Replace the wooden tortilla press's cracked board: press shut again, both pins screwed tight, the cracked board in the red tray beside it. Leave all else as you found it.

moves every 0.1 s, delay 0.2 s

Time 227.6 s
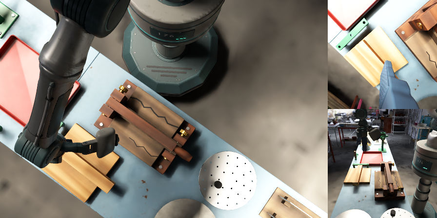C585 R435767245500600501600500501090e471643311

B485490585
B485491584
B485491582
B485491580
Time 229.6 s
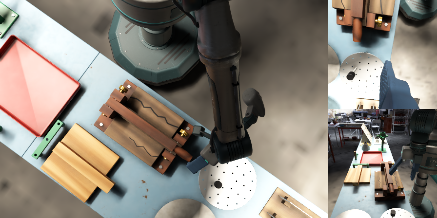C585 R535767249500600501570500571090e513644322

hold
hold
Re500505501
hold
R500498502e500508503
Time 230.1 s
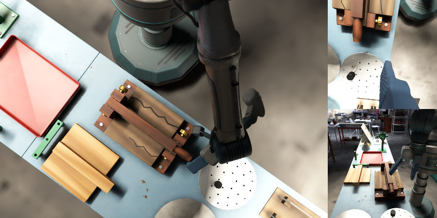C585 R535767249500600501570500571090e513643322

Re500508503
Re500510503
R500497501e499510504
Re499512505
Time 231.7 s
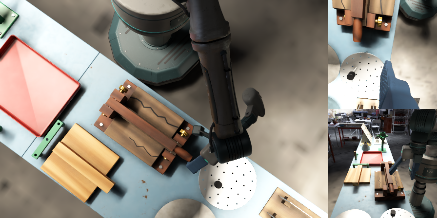C585 R535767249500600501570500571090e510662333

Re499518504
Re499518503
Re500518503
Re500518503
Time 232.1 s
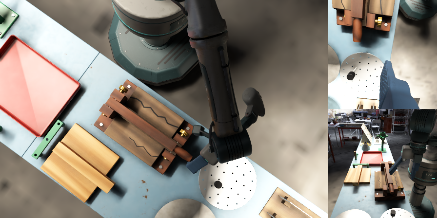C585 R535767249500600501570500571090e509671336

R500499502e500519503
Re500520502
Re500520502
Re500518501
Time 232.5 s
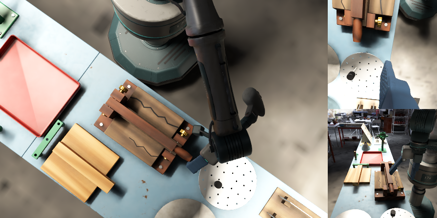C585 R535767249500600501570500571090e509676337

R500499502e500515501
Re500512500
Re501510499
hold
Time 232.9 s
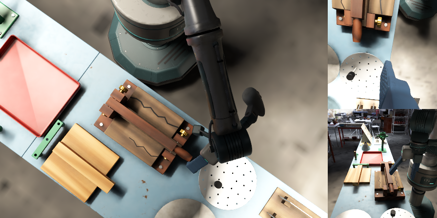C585 R535767249500600501570500571090e508684339

Re501507498
hold
hold
hold
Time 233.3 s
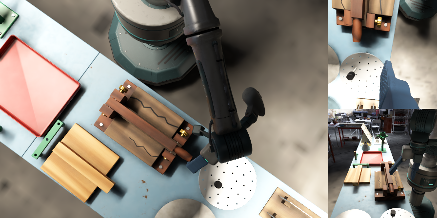C585 R535767249500600501570500571090e508686339

hold
R494504509500497508495
R488507517501495517487
R485510525501492524500
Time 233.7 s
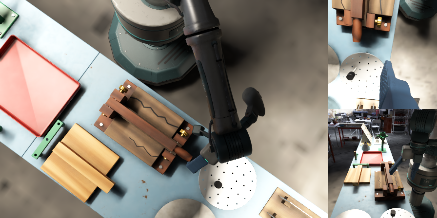C585 R534767249498600501570500571090e509686340

R481511528501490529480
R480511529501488531500
R480509527502486532493
R481508526502485531500
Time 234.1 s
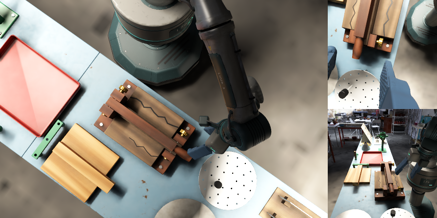C585 R527772260463593499556523580070e515685345

R482508525502485531493
R483507524501484530500
R485507522502482530495
R488508520502481528500
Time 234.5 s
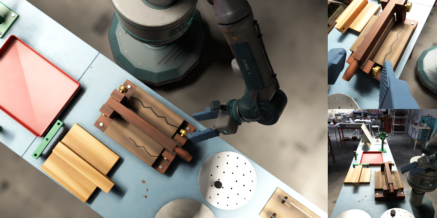C585 R520776269431572490527538588056e520685347

R491510517503480527497
R494513513503479526500
R498516509504479526500
R502520505504478524500
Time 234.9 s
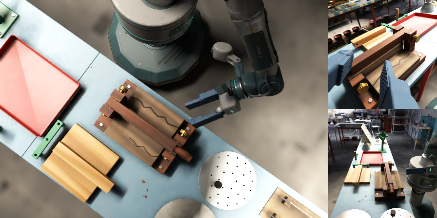C585 R515780277413535465478537590048e530688349

R506524500505477523500
R510529497505476521500
R513532495505476518497
R512527496505480513497
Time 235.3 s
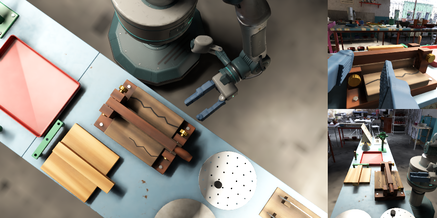C585 R516790278423507437439517577048e543698343

R509520497504486508500
R504510499502493503500
R501503500501498501500
hold
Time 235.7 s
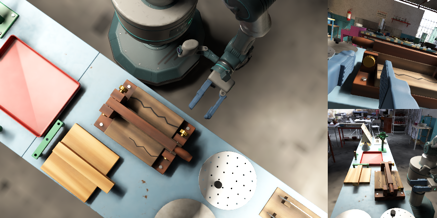C585 R521801277441500419419500559045e549707338

hold
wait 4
R499498501
R498497501
hold
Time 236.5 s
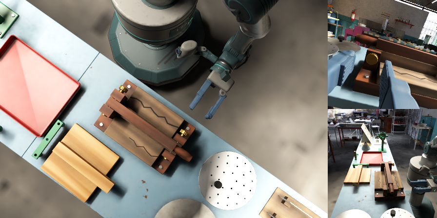C585 R521801276442500419419500558045e549707338

hold
R500499501
R500499501498500498500
R501500499492500489500
R501501496484500477500
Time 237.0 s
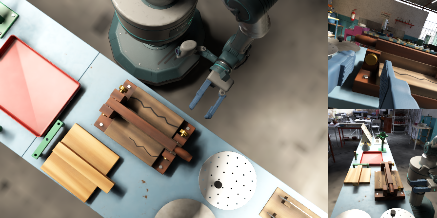C585 R521801277442500419419500558045e549706338

R502501494476500466500
R503501493470499459500
R503502493468499456500
R503502493468500456500
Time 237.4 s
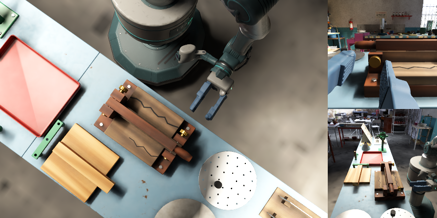C585 R522801275442500419425537554045e549707337

R503501493469500455500
R503501493469499455500
R502502493468499456500
R503502492468499456500
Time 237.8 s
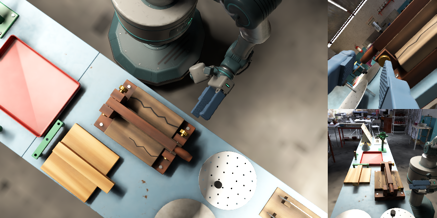C585 R524803271442500418478596515045e549709335

R503502492468499456500
R503501493469499455500
R503502493469499455500
R502501492469499457500
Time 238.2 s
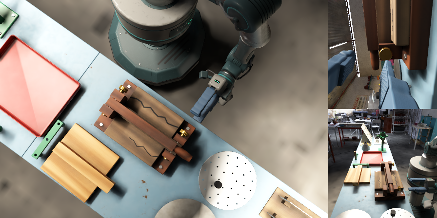C585 R525804267442499418542585469045e549711333

R498502488472499462500
R494501484477499469500
R489500480486500481500
R485499479494500492500
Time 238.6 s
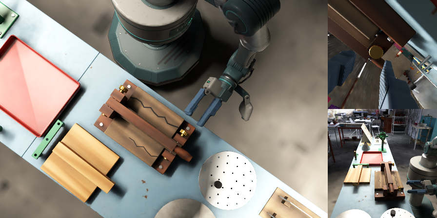C585 R525805263443499418579527445045e548712330

R485499480
R487498483
R492498491
R497498498
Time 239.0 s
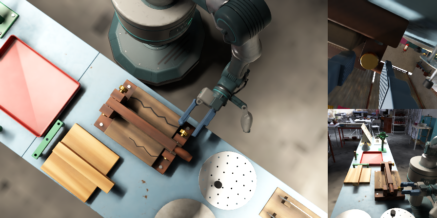C585 R520805254442499418581512443045e542713325

hold
hold
hold
hold
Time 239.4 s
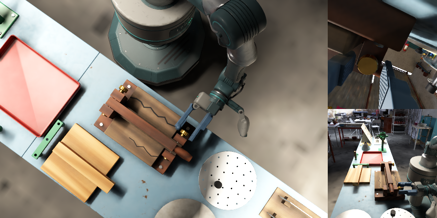C585 R518805252443499418581512443045e541713324

hold
R500499502
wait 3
R496499502500500500493
R492500502500500500474
R493500502
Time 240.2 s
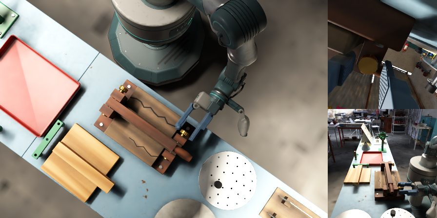C585 R518805252443499418581512443045e542713324

hold
hold
R500500500503500503500
R500503500515500520500
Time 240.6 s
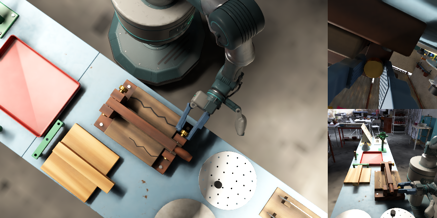C585 R516805253443499418581513443029e541713324

R499505501527500538500
R498506501534500547500
R497505502536501549500
R496504503535501549500
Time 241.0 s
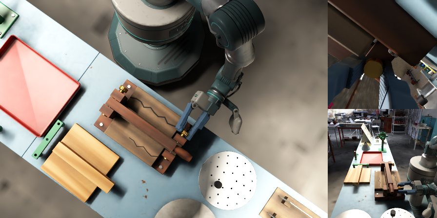C585 R516807253443499418568555452029e541715323

R495503504535501549500
R495501504535501549500
R495500504530501542515
R500502500506501509500
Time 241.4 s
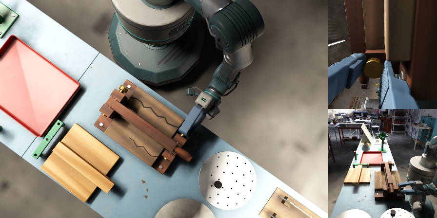C585 R514809255443500418507600495029e541715322

R504503497480501473500
R507502495467501454500
R507497495465500451500
R508495496465499451500
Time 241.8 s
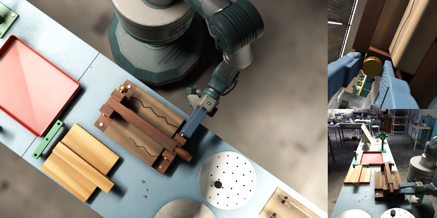C585 R514810254443500418510599493044e541716321

R506493496465500451500
R502489499465500451500
R499488502467500455475
R498492503479500472500
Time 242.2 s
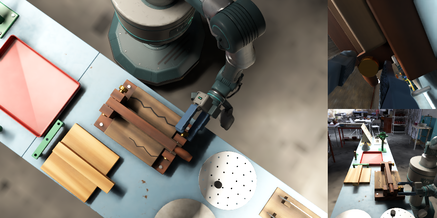C585 R517808252442500418570552451044e541714323

hold
hold
hold
hold
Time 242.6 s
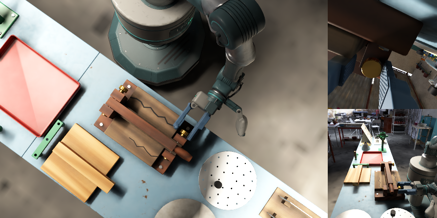C585 R516806252442500418581513443044e541713324

hold
hold
R502499500502499503500
R501502501514500520500
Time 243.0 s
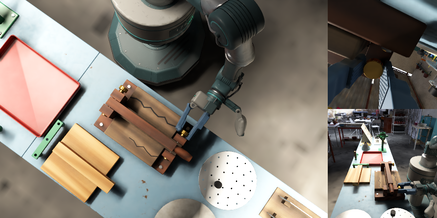C585 R516806253442500418581513443029e540713324

R500504501527500538500
R499505502534500547500
R498505503535500548500
R497504504535500549500
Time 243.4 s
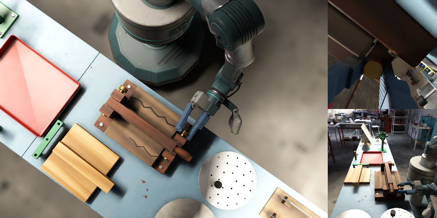C585 R515807253443500418568556452029e541715323

R496503504535501549500
R496501505535501549500
R496500504530501542515
R501502501506501509500
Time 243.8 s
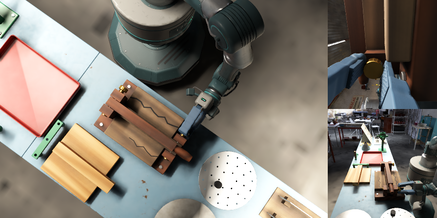C585 R514809254443500418516598488029e541715322

R506503498480500473500
R507501496467500455500
R506496496465500451500
R506493496465500451500
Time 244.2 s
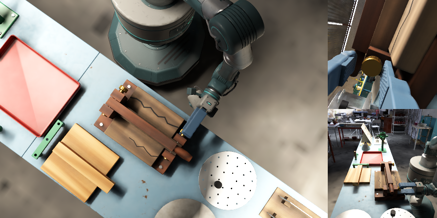C585 R515810254443499418510599492044e542717321

R505491497466499451500
R502489499466499451500
R499488501467499455475
R498492502479500472500
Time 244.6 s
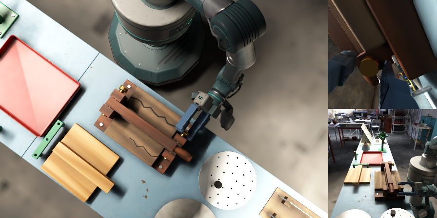C585 R517808252442500418565561454044e542715323

hold
R500499501499500499500
hold
hold
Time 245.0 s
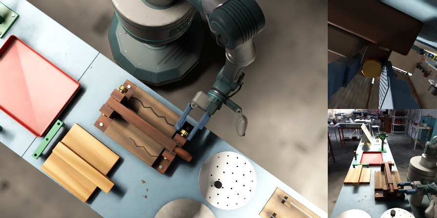C585 R516805253442500418581512443029e540713324

R502500500502500504500
R501503501515500521500
R500505501528500538500
R499506502534500547500
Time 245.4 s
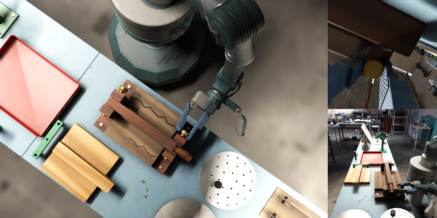C585 R516806253442499418580519443029e541714323

R498505503535500549500
R496504504535501549500
R496503505535501549500
R495501505535501549500
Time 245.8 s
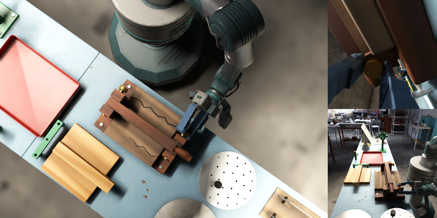C585 R515808253443499418549580465029e541715322

R496500505530501543515
R500501501506501509500
R505503498480501473500
R507501497467500455500
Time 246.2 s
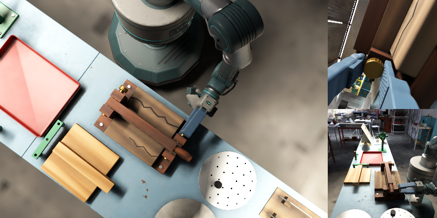C585 R513809255443500418482597513037e541716322

R507497496465500451500
R506493496465500451500
R505491497465499451500
R502489499465499452500
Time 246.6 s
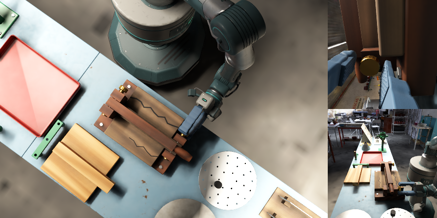C585 R516810253442500418544584468044e542716322

R499489502468499455475
R498492502480499472500
R499496501493500490500
R500499501499500499500
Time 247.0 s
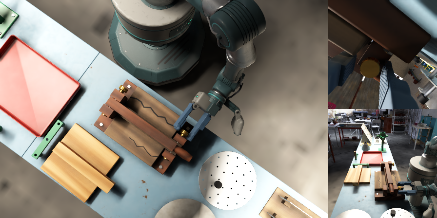C585 R517806252442500418580523444044e541714324

R501499501
hold
R502500500502500504500
R501502501514500520500
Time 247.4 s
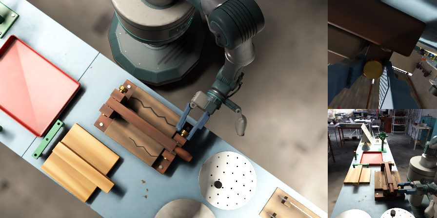C585 R516805253442500418581512443029e540713324

R500505502528500538500
R499506503534500547500
R498505504535500549500
R497504504535501549500
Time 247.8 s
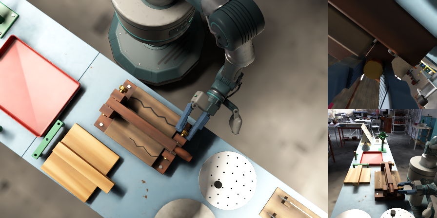C585 R516807253443500418568555452029e541715323

R496503505535501549500
R495501505535501550500
R496500505533501547500
R498499504520501529500
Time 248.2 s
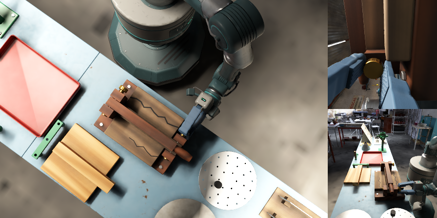C585 R514809254443500418508600495029e541715322

R500499502507501511500
hold
hold
R504502499486499481515
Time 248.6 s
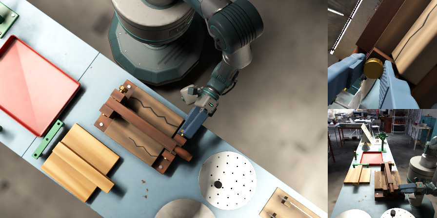C585 R512809255442500418473595519029e540715322

R507503497472499461500
R509502496466499452500
R508498496465499451500
R506493497465499451500
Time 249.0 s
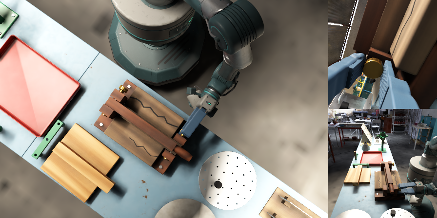C585 R514810254442500418510599493043e542717322

R505491497465499452500
R502489499466499452500
R499489501468499455475
R498492502480500472500
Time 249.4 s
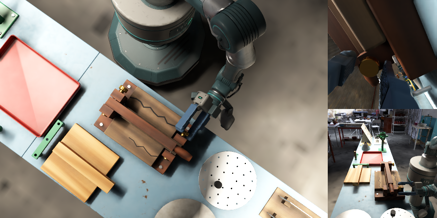C585 R517808253442499418565561454044e542716323

R499496501493500490500
R500498501
hold
hold
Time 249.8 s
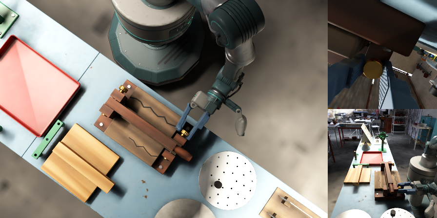C585 R516806253442500418581512443029e540713324

R502499500502500504500
R501502501514500521500
R500505502527500539500
R499505503534500548500
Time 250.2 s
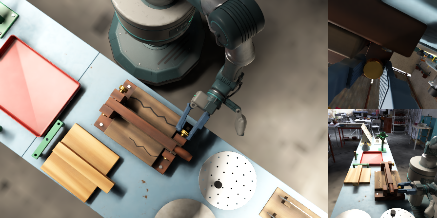C585 R516806253442500418579527444029e541713324

R498505503535500549500
R497504504535501549500
R496503505535501549500
R495501505535501549500
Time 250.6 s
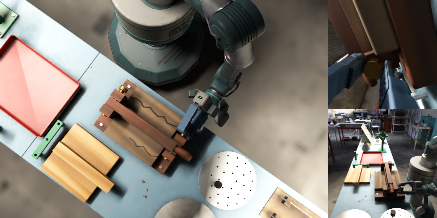C585 R515808254443499418542586470029e541715322

R496500505530501543515
R500501502506501510500
R505503498481501473500
R508502496468500455500
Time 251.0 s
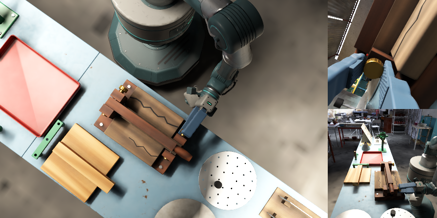C585 R513809255443500418482598512029e540715322

R508497496465500451500
R506493497465500451500
R505491497465500451500
R502489499465499452500
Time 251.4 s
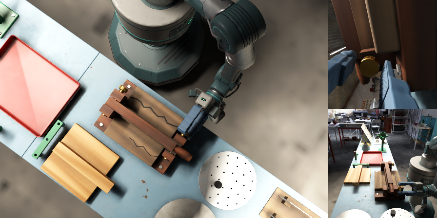C585 R516809253442500418552577463044e542716322

R499488501467499455475
R498492502480499472500
R499496501493500490500
R500499501
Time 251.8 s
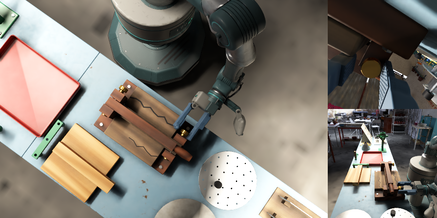C585 R517805253443500418581513443041e541713324

hold
hold
R502500500502500504500
R501502501514500521500
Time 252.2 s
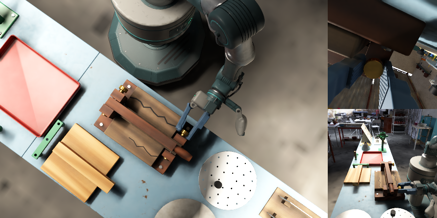C585 R516805253442500418581512443029e540713324

R500505502527500539500
R499506503534500548500
R498506504535500549500
R496504505535501549500
